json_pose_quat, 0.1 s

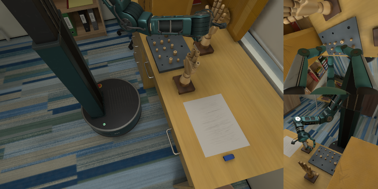R 535 -113 974, 11 53 -84, -79 -47 -39, 31, tips 0 -24 152, 20 12 152, -20 12 152. Base. Camera 163 -687 1512, 8 48 -87, 97 -23 -3
{"arm": {"position": [0.535, -0.113, 0.974], "rotation": [0.268, -0.853, 0.440, 0.077], "gripper": 0.031, "thumb": [0.000, -0.024, 0.152], "index": [0.020, 0.012, 0.152], "middle": [-0.020, 0.012, 0.152]}, "base": [0.000, 0.000, 0.000]}

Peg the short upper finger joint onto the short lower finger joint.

{"arm": {"position": [0.522, -0.078, 0.933], "rotation": [0.207, -0.864, 0.451, 0.077], "thumb": [0.000, -0.024, 0.153], "middle": [-0.021, 0.012, 0.152]}}
